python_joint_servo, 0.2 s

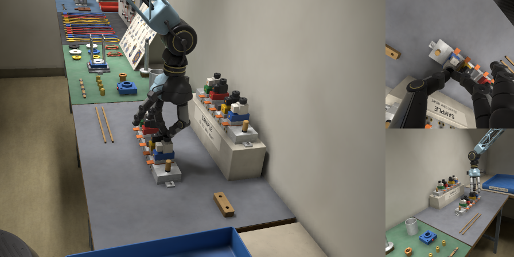R joints 61 42 28 100 -24 46 -124, 571 -442 137, -1 3 -100, -20 98 4, 0, tips 0 -10 174, 30 100 175, 0 13 178, -30 99 175. Torso joints 530. Camera -73 -1199 681, 62 63 -47, 74 -66 9
arm.servo_j([1.072, 0.740, 0.487, 1.737, -0.427, 0.806, -2.156])
arm.gripper.move(0.000)
arm.move_thumb(0.000, -0.010, 0.174)
arm.move_index(0.030, 0.100, 0.175)
arm.move_middle(0.000, 0.013, 0.178)
arm.move_ring(-0.030, 0.099, 0.175)
torso.move(0.530)

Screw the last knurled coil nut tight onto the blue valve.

arm.servo_j([0.997, 0.723, 0.370, 1.747, -0.312, 0.752, -1.771])
arm.move_thumb(0.000, 0.010, 0.163)
arm.move_index(0.030, 0.099, 0.175)
arm.move_middle(0.000, -0.024, 0.156)
torso.move(0.529)
